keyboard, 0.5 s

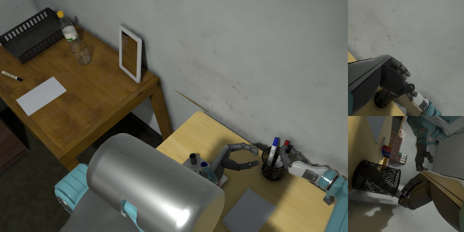R 227 992 592, -18 24 95, -92 -40 -7, 13, tips 15 32 124, 21 60 125, 4 61 125. L 103 902 528, 99 0 -10, -10 0 -99, 24, tips 15 -27 124, 21 -66 125, 4 -66 125. Base. Camera 1836, -12 78 62, 99 16 0

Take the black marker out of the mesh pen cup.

R> x13 thumb 1 7 -2 index 0 -3 -1 middle 0 -1 -1
